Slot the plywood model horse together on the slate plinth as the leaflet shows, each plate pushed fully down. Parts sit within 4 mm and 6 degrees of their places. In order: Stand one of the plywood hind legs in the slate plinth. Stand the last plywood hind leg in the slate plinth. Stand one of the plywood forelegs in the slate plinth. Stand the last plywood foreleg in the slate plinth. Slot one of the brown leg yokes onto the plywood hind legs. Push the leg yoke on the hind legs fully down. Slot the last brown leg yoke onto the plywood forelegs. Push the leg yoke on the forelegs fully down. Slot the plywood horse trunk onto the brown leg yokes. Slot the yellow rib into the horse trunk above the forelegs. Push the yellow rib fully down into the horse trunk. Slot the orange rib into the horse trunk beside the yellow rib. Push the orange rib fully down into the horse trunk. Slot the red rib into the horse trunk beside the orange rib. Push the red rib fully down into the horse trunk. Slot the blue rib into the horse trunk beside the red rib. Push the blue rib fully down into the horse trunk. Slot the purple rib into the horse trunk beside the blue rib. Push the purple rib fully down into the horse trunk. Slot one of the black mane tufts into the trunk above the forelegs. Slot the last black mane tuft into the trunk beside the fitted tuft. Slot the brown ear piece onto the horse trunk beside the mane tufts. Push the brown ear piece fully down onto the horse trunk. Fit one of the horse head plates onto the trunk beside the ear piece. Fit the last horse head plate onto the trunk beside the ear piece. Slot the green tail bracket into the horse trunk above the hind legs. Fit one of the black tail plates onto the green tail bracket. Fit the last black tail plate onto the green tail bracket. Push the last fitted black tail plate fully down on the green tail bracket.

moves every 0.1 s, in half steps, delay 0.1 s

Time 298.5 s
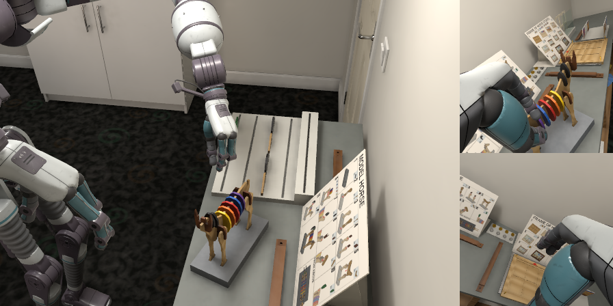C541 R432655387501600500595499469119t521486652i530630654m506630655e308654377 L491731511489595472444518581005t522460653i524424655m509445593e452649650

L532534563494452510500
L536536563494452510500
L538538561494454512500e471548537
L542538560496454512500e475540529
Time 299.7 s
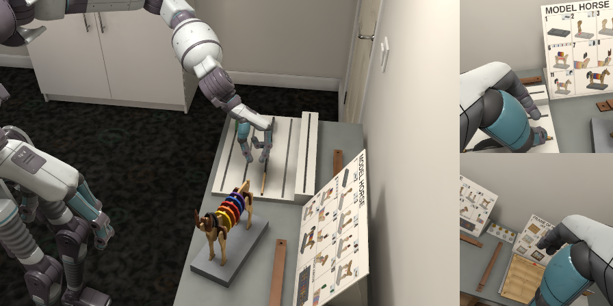C541 R432655387501600500595499469119t521486652i530630654m506630655e308654377 L520759545501590457400501498005t522460653i524424655m509445593e439675666

L522558511
L506532502500498500500
L500514500
hold
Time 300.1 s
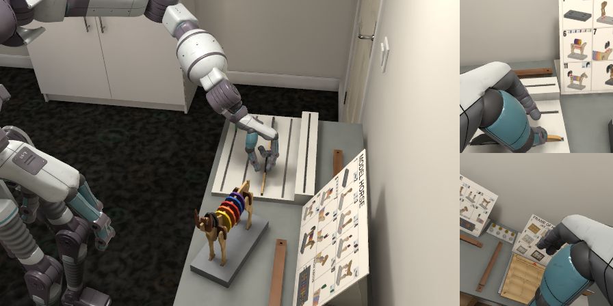C541 R432655387500600500595499469119t521486652i530630654m506630655e308654377 L524769548502590456400499492005t522460653i524424655m509445593e440681663

hold
L502518500
L504534500
L502548500
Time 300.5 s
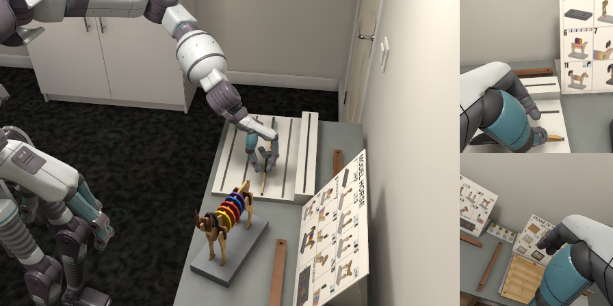C541 R432655387501600500595499469119t521486652i530630654m506630655e308654377 L525771548503590457400499492005t522460653i524424655m509445593e440682662

L502548502500500498500e502522488
L502544500
L500534500
L500520500
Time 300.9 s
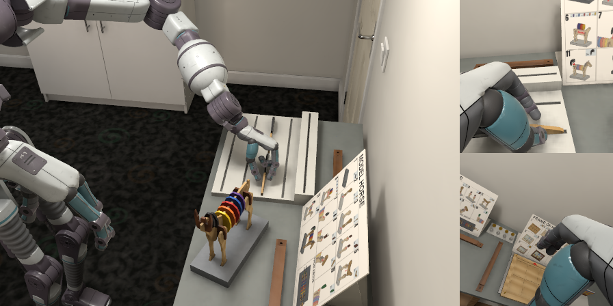C541 R432655387500600500595499469119t521486652i530630654m506630655e308654376 L525780548503590457400500492005t522460653i524424655m509445593e440686660

hold
hold
hold
L500502500t499496500i500503500
Lt500495500i501504500
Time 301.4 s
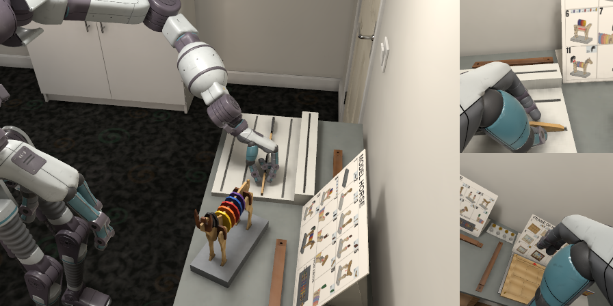C541 R432655387501600500595499469119t521486652i530630654m506630655e308654376 L525782548503590457400500492005t522460653i524424655m509445593e440688659

Lt500495500i501504500
Lt500495500i500504500
L500500500t500495500i500504500
Lt500495500i500504500
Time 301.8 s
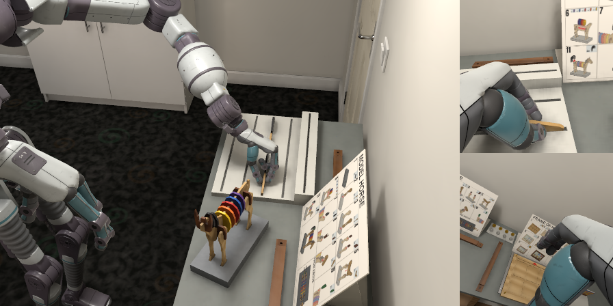C541 R432655387501600500595499469119t521486652i530630654m506630655e308654376 L525782548503590457400500492000t522455653i524428655m509445593e440688659

Lt500499499i500501499
Lt500493497i501507497m500501498
Lt501487495i502512495m500501496
Lt502483494i503516494
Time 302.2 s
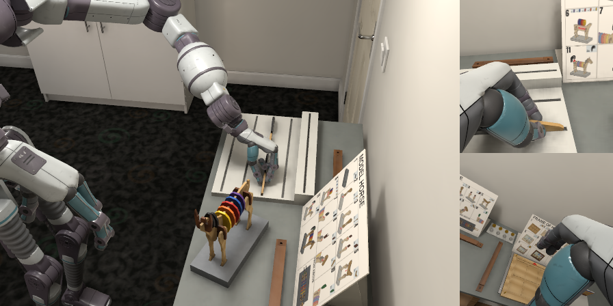C541 R432655387501600500595499469119t521486652i530630654m506630655e308654376 L525782548503590457400500492000t521453653i524430655m509445593e440688659

L500496500t502484495m500500496
L500476500m500500496
L500450498t502485495m500500496
L500420496502500500500i502515495m500500496e505456516
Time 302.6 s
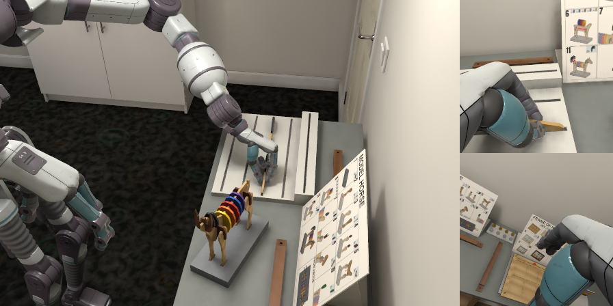C541 R432655387501600500595499469119t521486652i530630654m506630655e308654376 L525781548503590457400500492000t521451653i525431654m509446587e440687659

L496400492504502500500e509444516
L493378482508506498500m500500496e511436514
L487370472510508498500e514436505
L480368455512510498500m500499497e520440491
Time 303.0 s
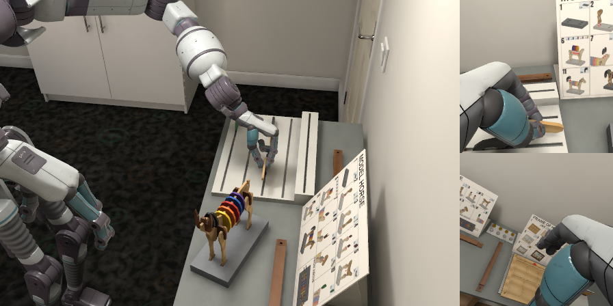C541 R432655387501600500595499469119t521486652i530630654m506630655e308654376 L524762547504591459400501493000t521452653i525431655m509446583e441677663

L474376441512510498500e525444477
L467386423514512497500e535450461
L463394411516512497500m500499499e540454444
L456408400516512497500e545460430
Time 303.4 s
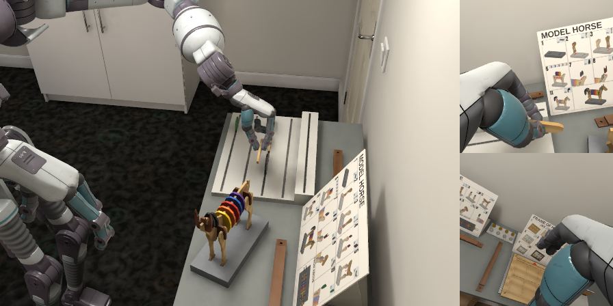C541 R432654387501600500595499469119t521486652i530630654m506630655e308654377 L520736536504594466400505500000t521452653i525431655m509445580e446666659

L454414392516512495500e547458416
L450428386516512495500e548460404
L448434382516512495500e546460394
L447442378516512495500e542462384
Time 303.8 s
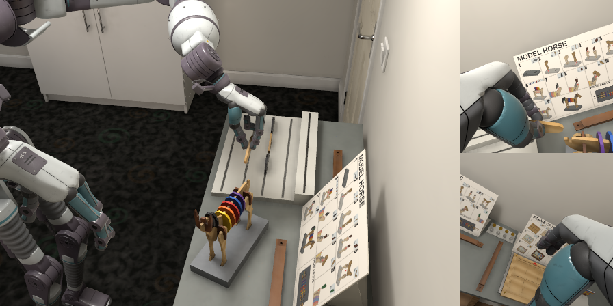C541 R432655387500600500595500469119t521486652i530630654m506630655e308654377 L511719516505597476401507508000t521452653i525431655m509444579e455658644

L445448376516512495500e538464379
L445454376514512495500e531464373
L445460374514512495500e523466369
L443466372514510495500e515470363
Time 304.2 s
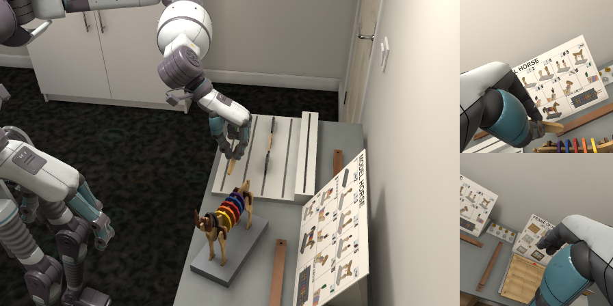C541 R432655387500600500595500469119t521486652i530630654m506630655e308654376 L500708491507599486402509517000t521452653i525431655m509444579e462651620

L443474372512510496500e507474360
L443494372512508496500e501484360
L445514378510508496500e493496366
L456548402508506496500e490518390
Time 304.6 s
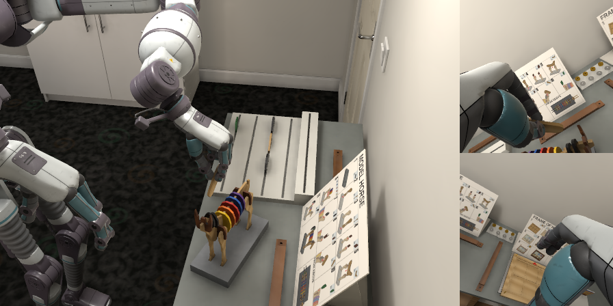C541 R432655387500600500595500469119t521486652i530630654m506630655e308654377 L489704466509599494404510525000t521452653i525431655m509444579e464646591

L470576433504504498500e489538424
L485580467e493544460
L498558490e498534488
L502532502e500518500
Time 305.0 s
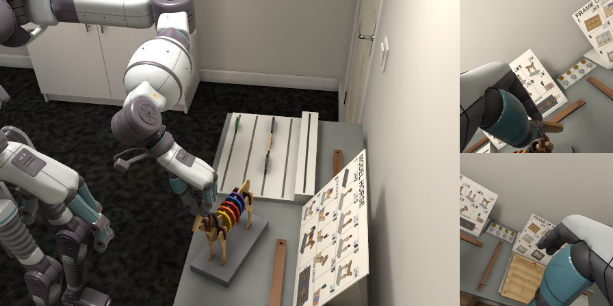C541 R432655387500600500595500469119t521486652i530630654m506630655e308654376 L482716450510600498405510528000t521452653i525431655m509444579e462651574

hold
hold
hold
L498504500
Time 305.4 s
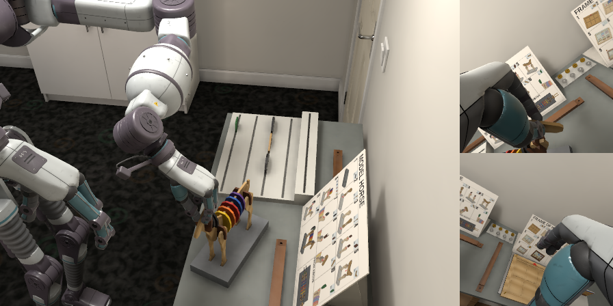C541 R432654387501600500595499469119t521486652i530630654m506630655e308654377 L482719450510599498405510528000t521452653i525431655m509444579e462653574

hold
hold
L500502502
hold
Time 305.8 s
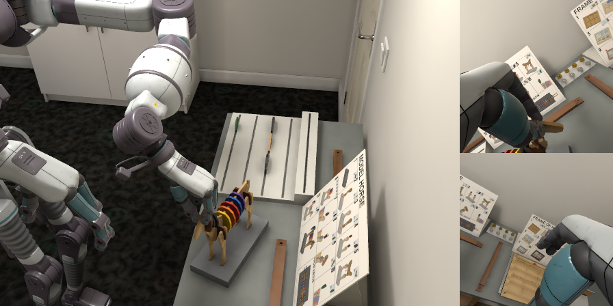C541 R432655387501600500595499469119t521486652i530630654m506630655e308654376 L482720450510599497405510528000t521452653i525431655m509444579e462653574

hold
hold
hold
L500500500500502496500
L498500500498506494500
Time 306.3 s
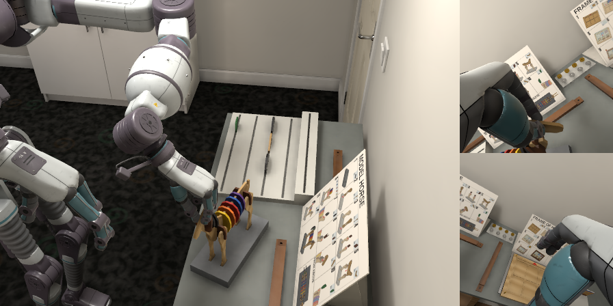C541 R432655387501600500595499469119t521486652i530630654m506630655e308654376 L482720450510599497405510528000t521452653i525431655m509444579e462654574

L498504502
L500510502500502498500
L502514500
L500514500
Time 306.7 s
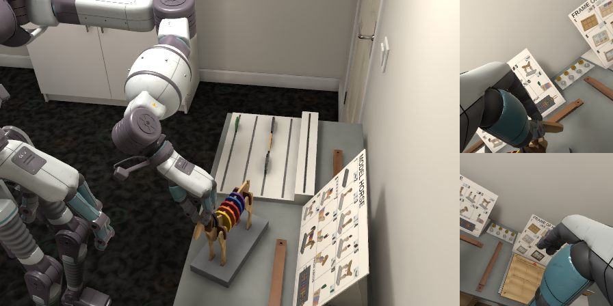C541 R432655387501600500595499469119t521486652i530630654m506630655e308654376 L482721451513599496406513531000t521452653i525431655m509444579e462654575

L500512500
L500510500
L502510500t503485495
L500512500
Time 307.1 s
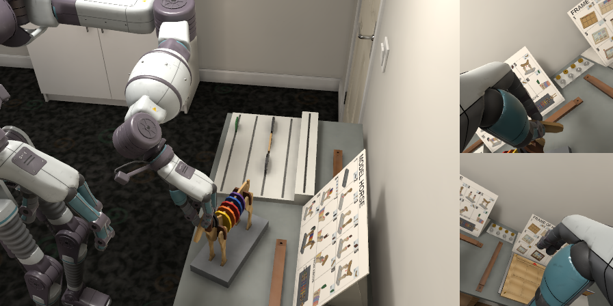C541 R432655387501600500595499469119t521486652i530630654m506630655e308654376 L482724450513599497406513531000t521452653i525431655m509444579e462656575

L500512500
L500512500
L500512500
L500514500
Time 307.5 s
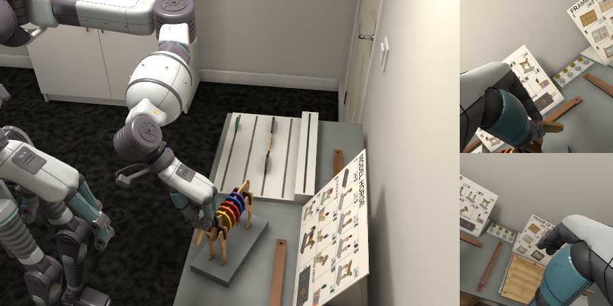C541 R432655387501600500595499469119t521486652i530630654m506630655e308654376 L482726450513599497406513531000t522452653i525431655m509444579e462657575

L500512500e498502498
L500512500e498500498
L500508500
L498512500
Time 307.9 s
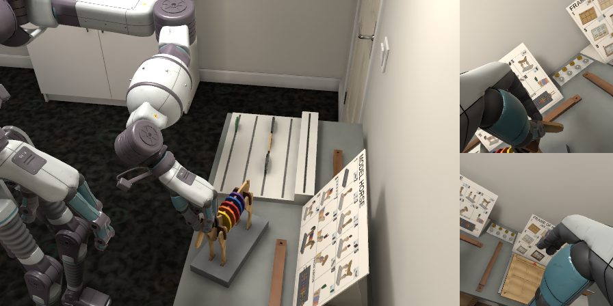C541 R432654387501600500595499469119t521486652i530630654m506630655e308654377 L482728450513599497406513531000t522452653i525431655m509444579e462658574

L500508500
L500504500
L500504500
L500504500
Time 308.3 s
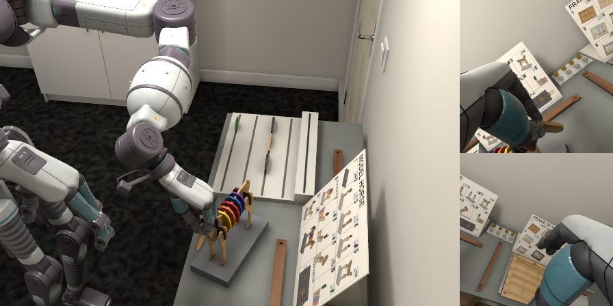C541 R432655387501600500595499469119t521486652i530630654m506630655e308654377 L482730450513599497406513531000t522452653i525431655m509444579e462659574

hold
L500502500
hold
hold
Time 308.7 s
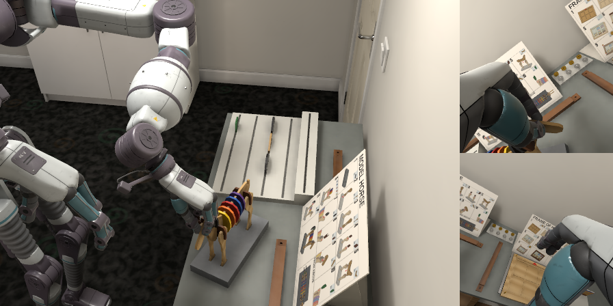C541 R432655387501600500595499469119t521486652i530630654m506630655e308654377 L482731450513599497406513531000t522452653i525431655m509444579e462659574

hold
hold
Lt503489496i502511496
Lt501496499i501504499
Lt500501500i500499500
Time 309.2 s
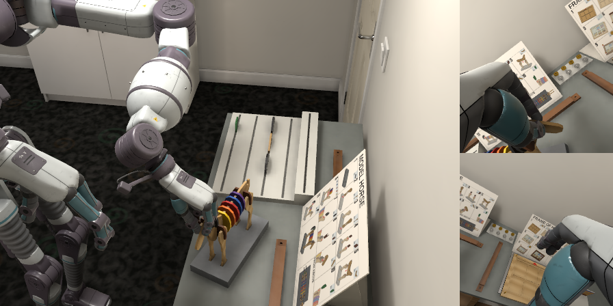C541 R432655387501600500595499469119t521486652i530630654m506630655e308654377 L482731450513599497406513531000t522452653i525431655m509444579e462659574

hold
Li500499500
Lt500501500i500499500
Lt500503500i499497500
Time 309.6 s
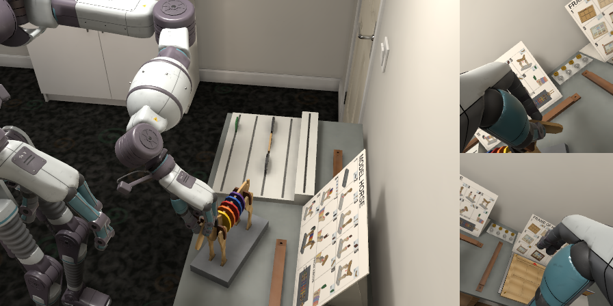C541 R432655387501600500595499469119t521486652i530630654m506630655e308654377 L482731450513599497406513531000t521454653i525429655m509444579e462659574

Lt500506500i499495500m500501504
Lm500501505
Lm500501512
L500498500m499499510
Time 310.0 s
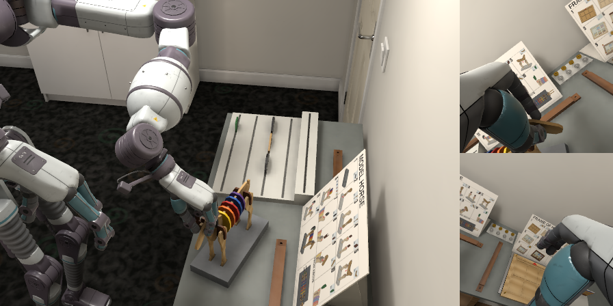C541 R432655387501600500595499469119t521486652i530630654m506630655e308654377 L482731450513599497406513531004t521459653i524425655m509445582e462659574

L500482500m499498510
L500464500m499499508
L500446500m500501503e504468506
L500436504m500501499e504460510
